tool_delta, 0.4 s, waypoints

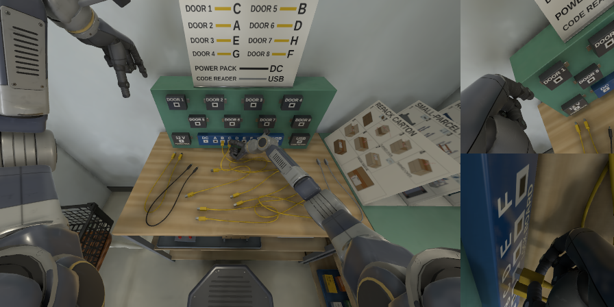R -11 565 571, -87 4 49, 7 100 4, 1, tips 19 36 107, 18 59 109, 7 45 63, -10 42 56, -22 42 51. L -251 176 414, 0 100 0, -1 0 -100, 72, tips 15 12 123, 15 -106 124, 6 -44 74, -10 -41 67, -21 -39 60. Base. Head 0 48. Camera 646, 0 74 67, 100 0 0

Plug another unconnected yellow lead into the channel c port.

R504499501500500500499t502522485i505480485m500499500r500499501l500500500 L500500500500500500500t500500500i500500500m500500500r500500500l501500499 B500500500
